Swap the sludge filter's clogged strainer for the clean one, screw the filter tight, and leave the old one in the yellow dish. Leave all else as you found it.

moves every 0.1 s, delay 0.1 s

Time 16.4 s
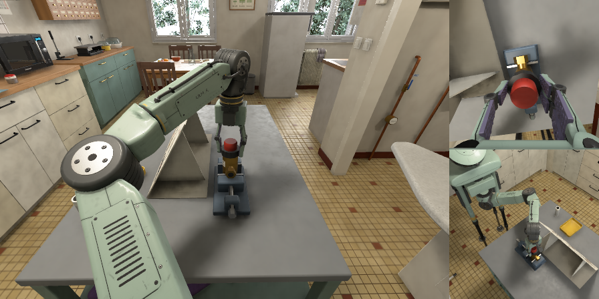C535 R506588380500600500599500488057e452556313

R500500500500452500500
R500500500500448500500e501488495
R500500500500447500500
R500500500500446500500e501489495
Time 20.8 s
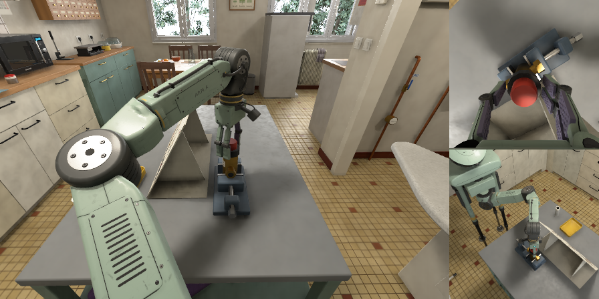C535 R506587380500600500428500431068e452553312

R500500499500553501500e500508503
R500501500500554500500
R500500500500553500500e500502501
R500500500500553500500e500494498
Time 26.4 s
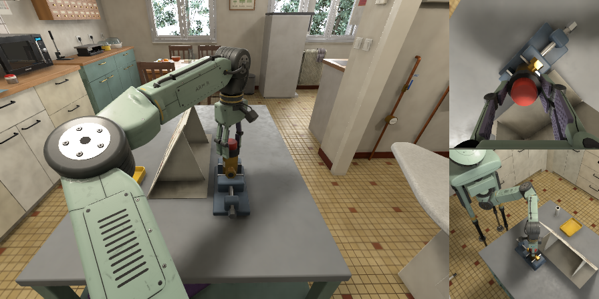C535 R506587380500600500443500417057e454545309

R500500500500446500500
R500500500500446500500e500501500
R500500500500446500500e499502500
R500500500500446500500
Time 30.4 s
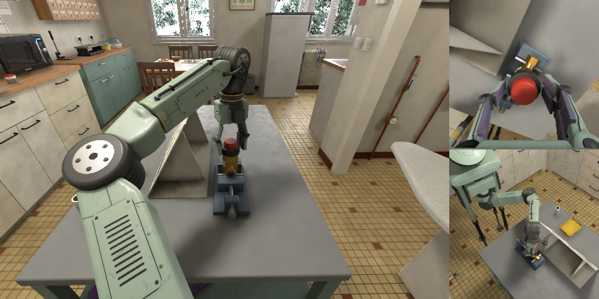C535 R506587380500600500595500530068e453556314

R500500500501550500500e499494497
R500499500501532500500
hold
hold
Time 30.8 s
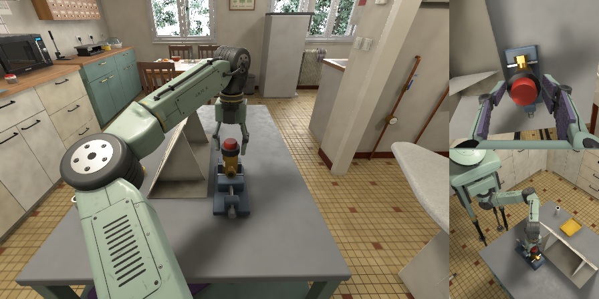C535 R506587380500600500598500482068e452555313

hold
R500500500500500500478
hold
hold
hold
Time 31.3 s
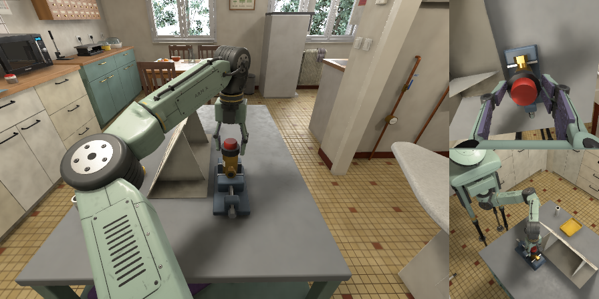C535 R506587380500600500598500482058e452555313

hold
hold
hold
hold
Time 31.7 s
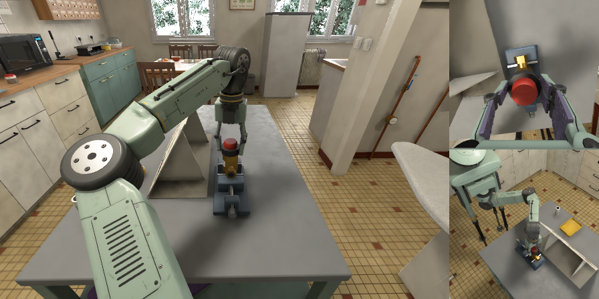C535 R506587380500600501598500482057e452555313

R500500500500488500500
R500500500500467500500e501493498
R500500500500452500500
R500500500500448500500e501490496
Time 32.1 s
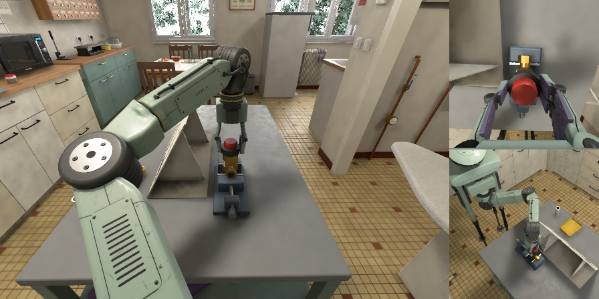C535 R506587380500600501598500522057e452553312

R500500500500447500500
R500500500500445500500e501488495
R500500500500445499500
R500500500500446499500e502487494
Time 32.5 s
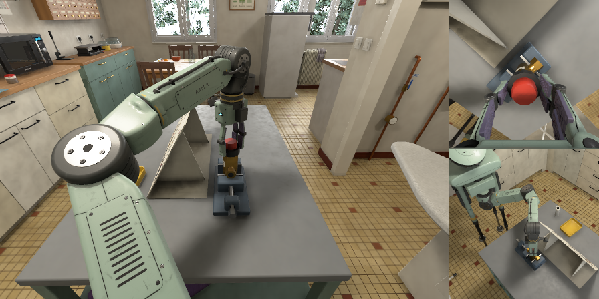C535 R506587380500600500554500584057e453549311

R500500500500447499500
R500500500500445499500
R500500500500446500500e500499500
R500500500500447500500
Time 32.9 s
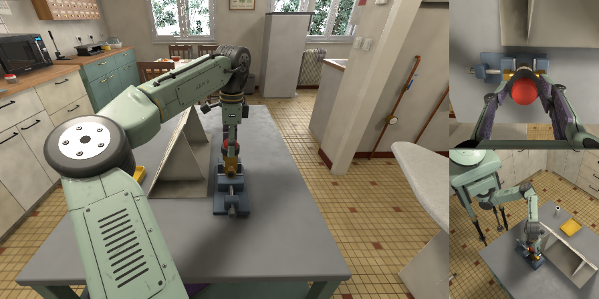C535 R506586380500600500480500598057e454545309

R500500500500446500500e499502500
R500500500500445500500
R500500500500447500500
R500500500501446500500e499501500
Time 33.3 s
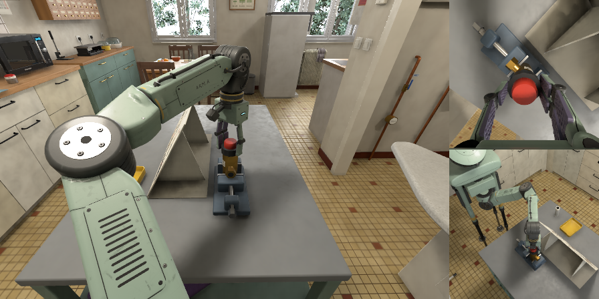C535 R506586380500600500417500556057e454545309

R500500500501446500500
R500500500500446500500
R500500500500446500500e499501500
R499500500500447500500
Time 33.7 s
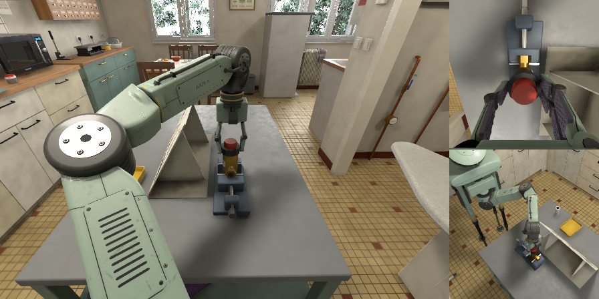C535 R506586380500600500402500482057e454545309

R499500500500446500500e499503501
R500500500500446500500
R500500500500446500500
R500499500501445500500e499501500
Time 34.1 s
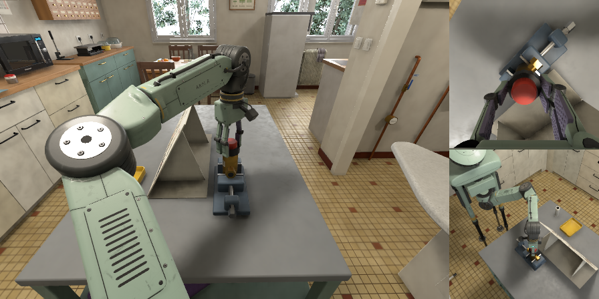C535 R506586380500600500444500417057e454545309

R499499500500447500500
R500499500500446500500
R500498500501446500500e499500499
R500498500501446500500
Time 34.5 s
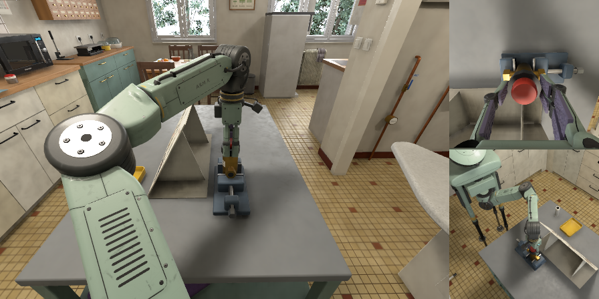C535 R506586380500600500517500401057e454545309

R499499500500457500500
R500499500500478500500
hold
hold
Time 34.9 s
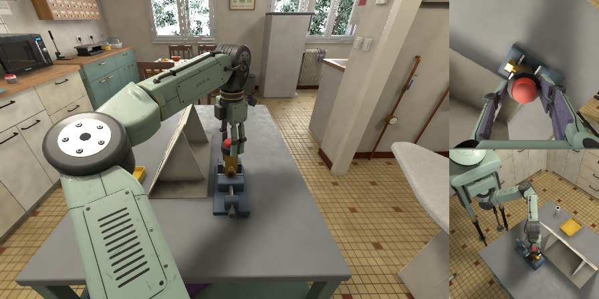C535 R506585380500600500554501416057e454544308

hold
R500488499
R500476499
R501467499e511485498
R503467497500502500500e512484498
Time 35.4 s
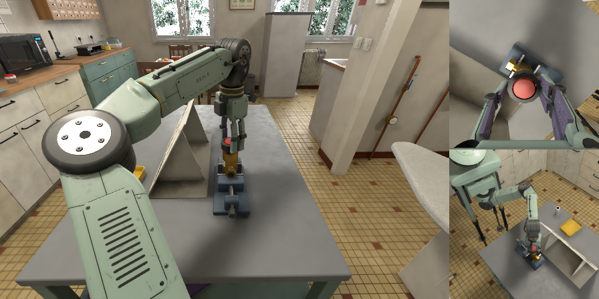C535 R506579380500600500553501415057e457541308

R511474489500510500500e508488497
R522484479500519500500e503493497
R533498469500529500500e497500498
R539510462499536500500e495505501
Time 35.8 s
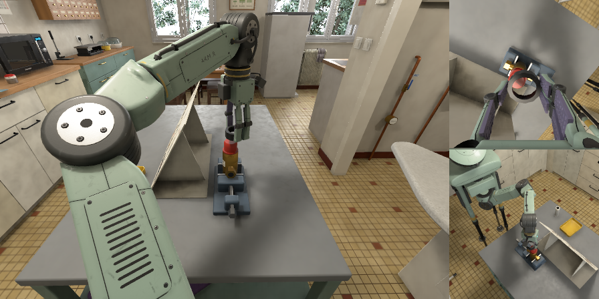C535 R512570373500600501536501407057e458537306

R538521462499538500500e494511504
R536528464499538500500e495517508
R532534469499538500500e496522511
R529538471499539500500e498525514
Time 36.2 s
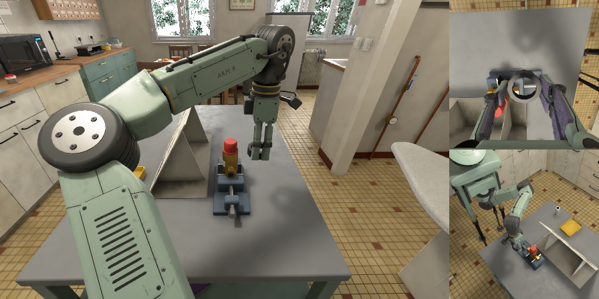C535 R528579358499600501482501402057e456543309

R528543473499540499500e499528516
R528547473499540499500e501530517
R525548475499538500500e504530517
R522546478499534500500e505529515
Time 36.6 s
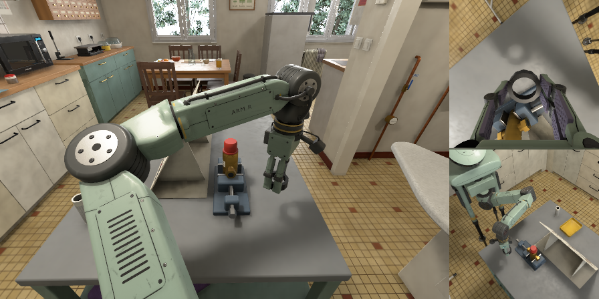C535 R539597346500600500432500427057e457555316

R515542485500523499500e504525511
R508536492500510500500e499519506
R503525497
R501514499
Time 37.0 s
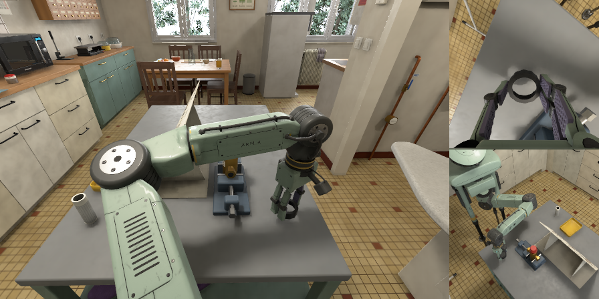C535 R544614341499600500414500449057e458563319

R500506500
R499502500
hold
hold
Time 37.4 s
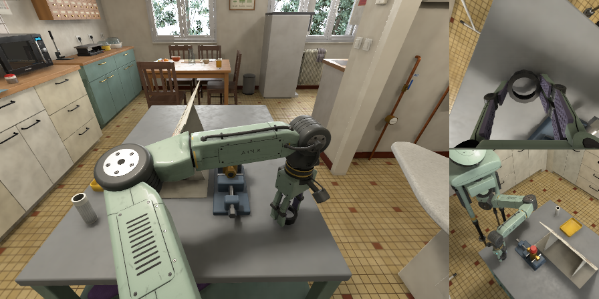C535 R544616341500600500414500448057e457564319

R500504500
R500508500
R500508500
R500505500
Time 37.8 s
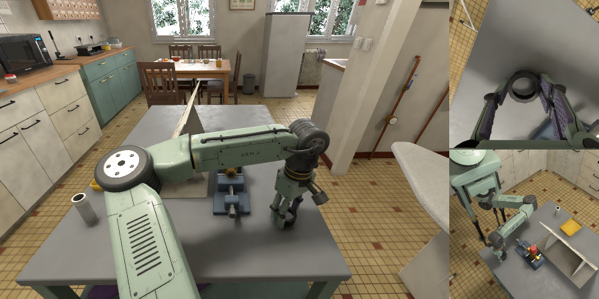C535 R544619341500600500414500448057e457565320

hold
hold
R500501500500500500521
hold
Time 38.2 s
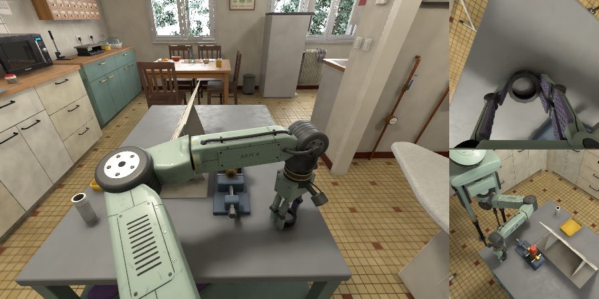C535 R545619341500600500414500448057e457566320

hold
hold
hold
hold
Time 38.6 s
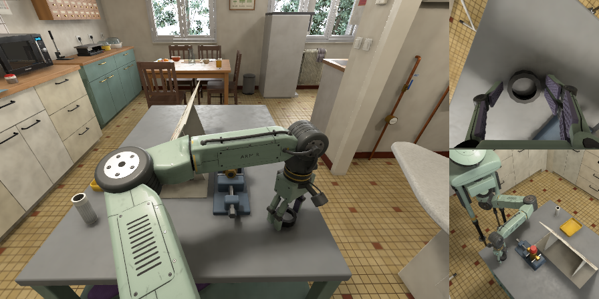C535 R545619341500600500414500448078e457566320

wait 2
R500487500
R500473501
R496461503502501500500e499481494
R490457507505504500495e494478489
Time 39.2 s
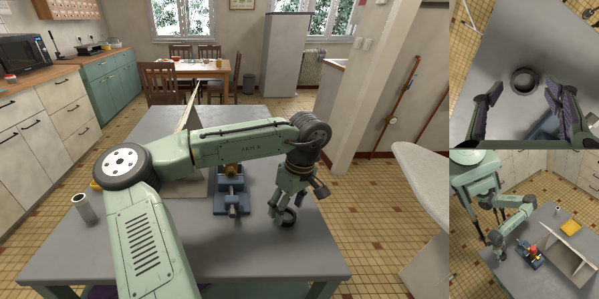C535 R544609341500600501414501449078e457561319

R479453515514510501500e484477481
R468452522523516502492e473482473
R459454527528518504500e465488467
R457459530527517505496e464496466
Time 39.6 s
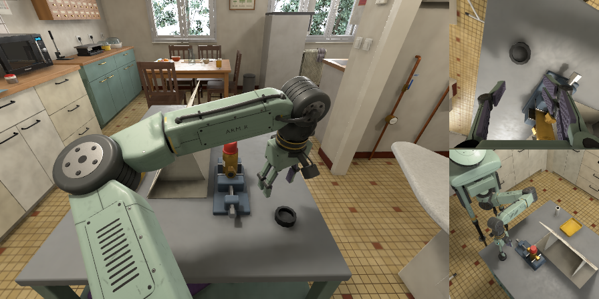C535 R532590350501596529406511468070e447554309

R453462534529518508500e462503463
R451466534530518510496e461511461
R455474530527515510500e465515463
R462481525522511509500
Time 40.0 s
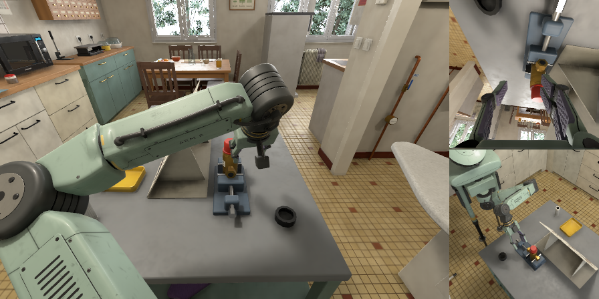C535 R513576363502577564400507496063e432558293

R475488517515507507500
R485493510509503504500
R494497504504501502500
hold
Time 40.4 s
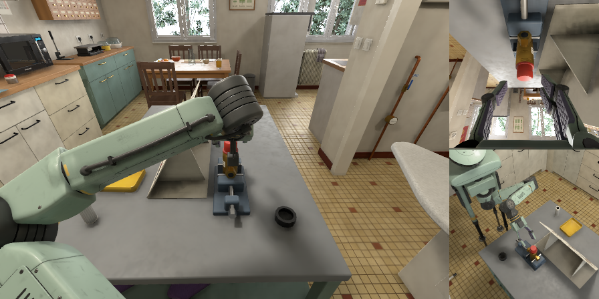C535 R505572368502566575400500503063e426562287

hold
hold
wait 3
R501509506500500500497
R501517512500500500496
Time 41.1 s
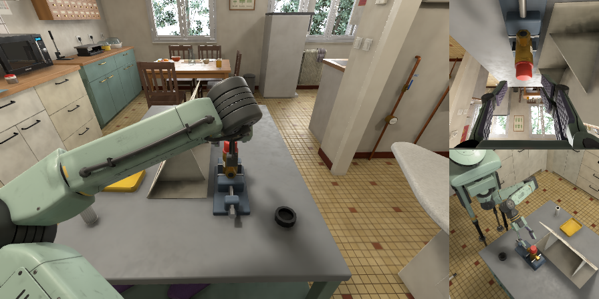C535 R506573369502566575400500503062e427562288

R500522515
R500520514
R500516511e500507503
R500511508e500502501
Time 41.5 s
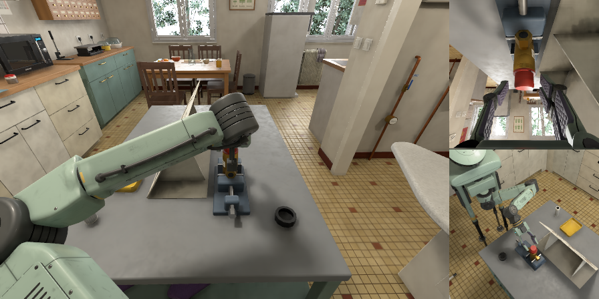C535 R506582375502566575400500503059e427566291

R499505504e500503501
R500501501e500502501
hold
R501500500500500500471
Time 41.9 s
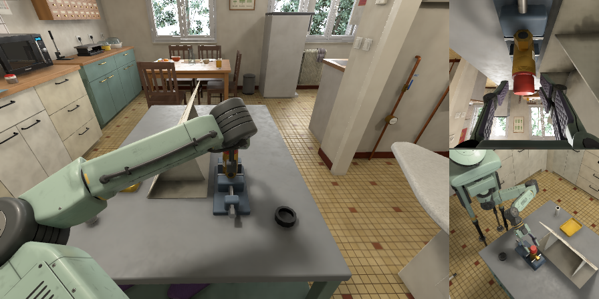C535 R506583376502566575400500503059e427567291

hold
R500500500
hold
hold
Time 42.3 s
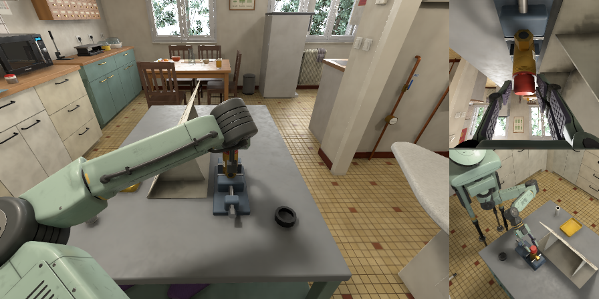C535 R506583376502566575400500503041e427567291

hold
hold
hold
hold
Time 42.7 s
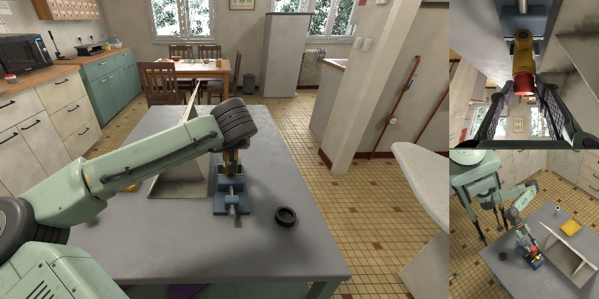C535 R506583376502566575400500503040e427567291

hold
R500488500
R500474500
R500463499e506480500
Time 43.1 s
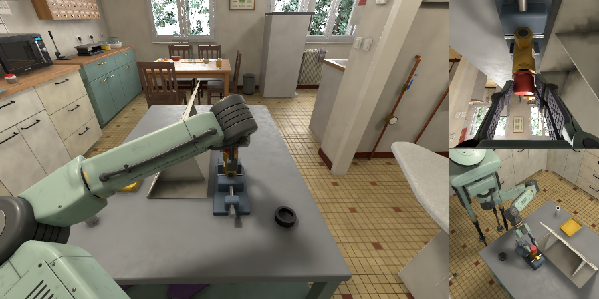C535 R506578376502566575400500503040e428565291

R501461499e507478500
R503460500e509478502
R506461500500501501500e510479504
R510470498500509508500e510482504
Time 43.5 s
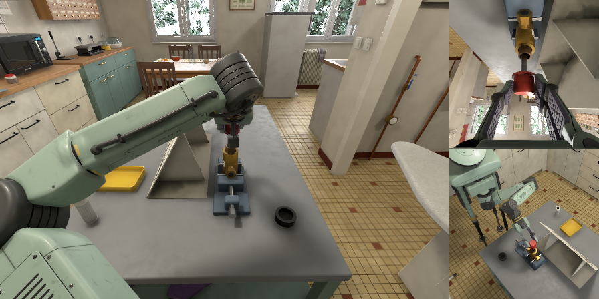C535 R507562376502567574400499503040e431556292

R516479497501518517500e510484504
R521488496502524523500e510486504
R525493496502526526500e512495513
R527502495502527527500e513503519
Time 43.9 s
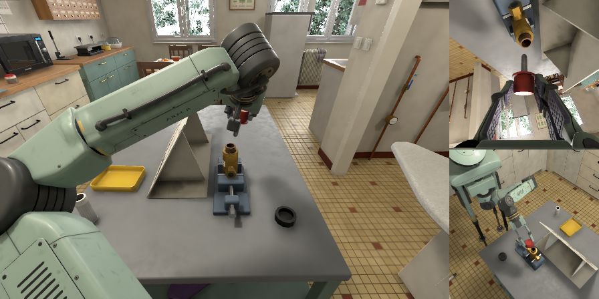C535 R515556374505566575411470533040e436550295

R527510496502528528500
R523516496502528528500
R519518496503529528500
R515518497503528527500
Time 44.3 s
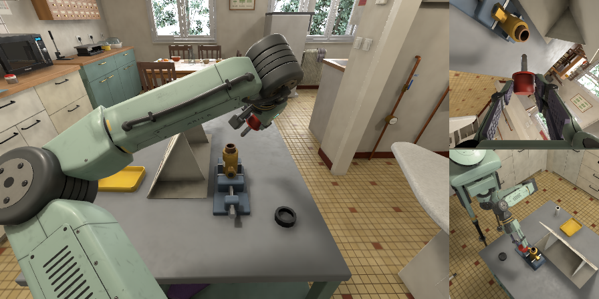C535 R525561372508566574449439561040e439552300

R512517498503528527500e500499499
R510517498503528527500e499499498
R510519497504529527500e498501498
R511521498505529527500e499502499
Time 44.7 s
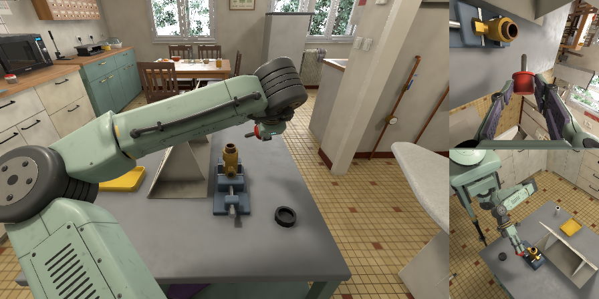C535 R530569371513567574503426567040e439552299

R511522498505528527500
R510523498505527527500
R510525498506528527500
R510527498506529528500e499513507
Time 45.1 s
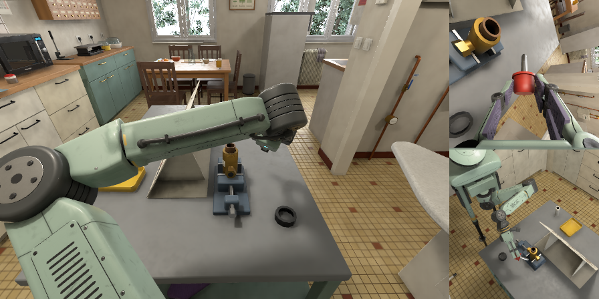C535 R534579371516566573557433548040e439552300

R510526498506528527500e500515509
R511526498507528527500
R511526497508528527500
R510526497508528527500
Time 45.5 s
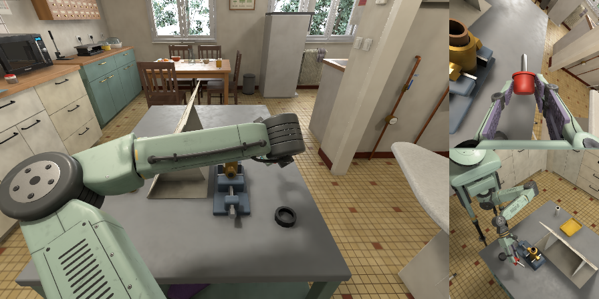C535 R538589370519566573588456517040e439556302

R509526498508527526500
R508527498507526525500e503504504
R507528498506523522500e501514507
R505531499504514513500e500518508
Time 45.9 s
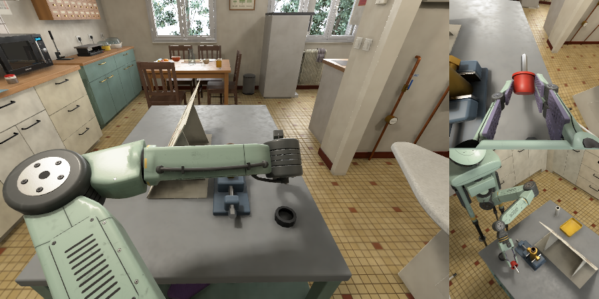C535 R542601369523565572596495474040e440558304

R503532499502506505500e502517508
R502525499
R501515499500500500500
R500506500
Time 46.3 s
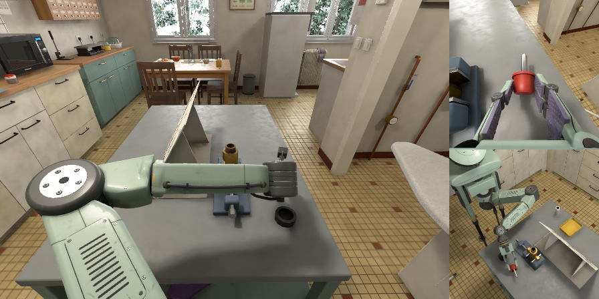C535 R544612369524565572595500469040e441564306

hold
hold
hold
R499503499
R499507499
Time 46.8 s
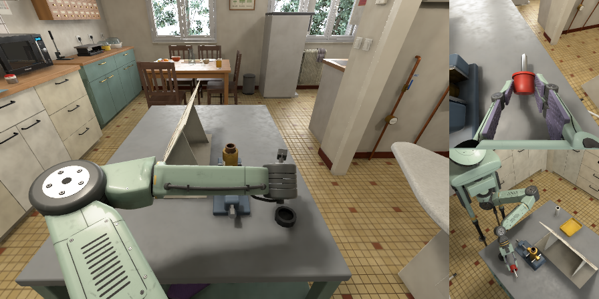C535 R543613369524565572595500469040e441564307

R499508499
R500505500
R500502500
hold
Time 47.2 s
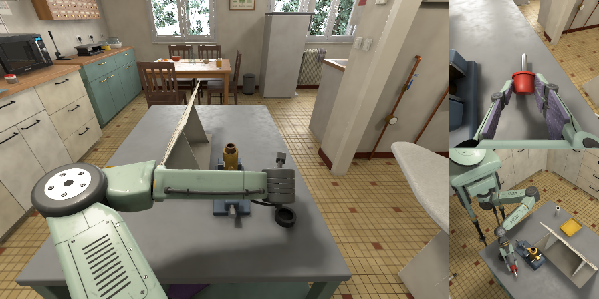C535 R543615369524565572595500469040e440566307

hold
R500501500499500501522
hold
hold
hold
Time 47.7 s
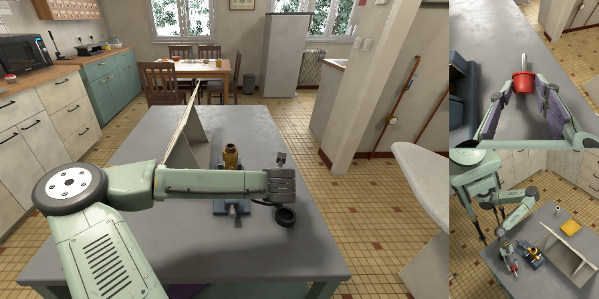C535 R543615368523566572595500469047e441565307

hold
hold
hold
hold
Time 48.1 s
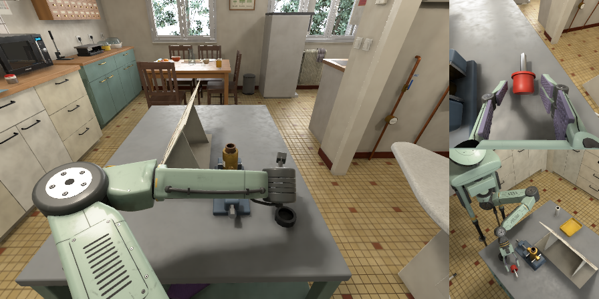C535 R543615368523566572595500469062e441565307

hold
hold
R499490495
R497478490
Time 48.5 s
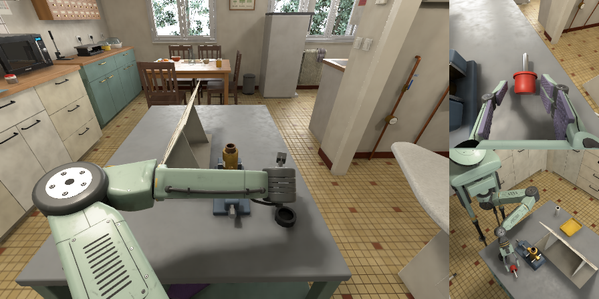C535 R543615368523566572595500469062e440564307

R494468486
R490465484500499500497
R479464482500497500500
R468465481500494500496
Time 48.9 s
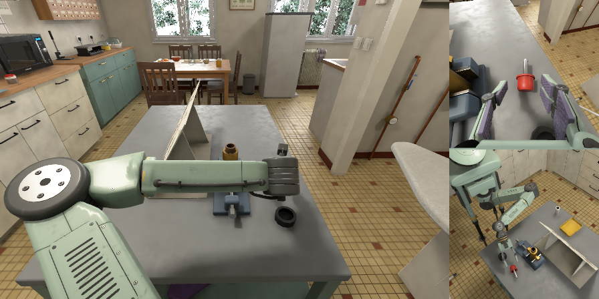C535 R540602362523565572595500470061e436557299

R457464486500491500500
R453464494500490500500
R451462508500488500500e484491465
R453462520501488500496e491490474
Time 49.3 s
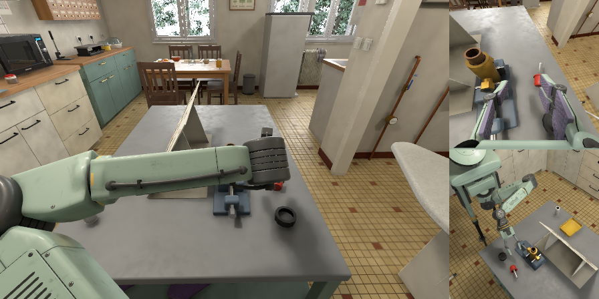C535 R522587358514565575598500482058e427553283

R461467525501489500500e496496489
R470475523501492500500e498510504
R482485516501495500500e499512508
R490491510501497500500
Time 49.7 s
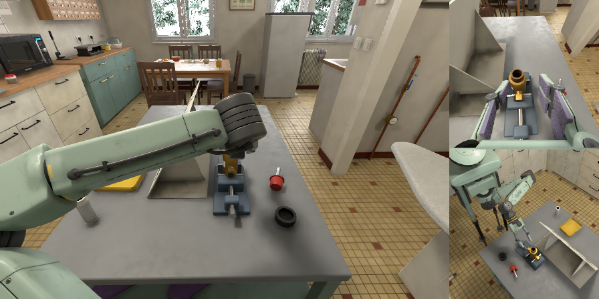C535 R507574367504565576600500495054e426555282

R496496504
hold
R499501500500499500500
R500500500
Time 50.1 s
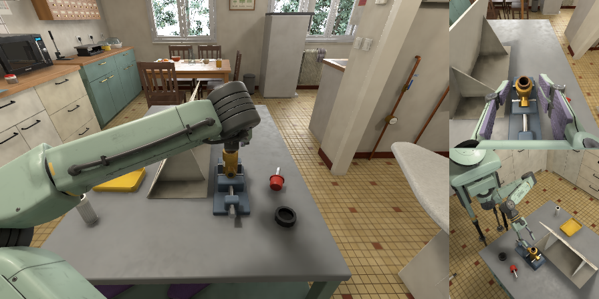C535 R506573369503564577600500497054e426555282

hold
hold
hold
R500508507500500500497
R500516513500500500495
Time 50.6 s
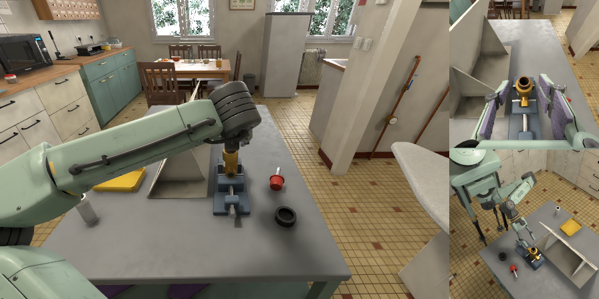C535 R506573369502564577600500497054e426555283

R501521517
R501520517
R500516514
R500511509
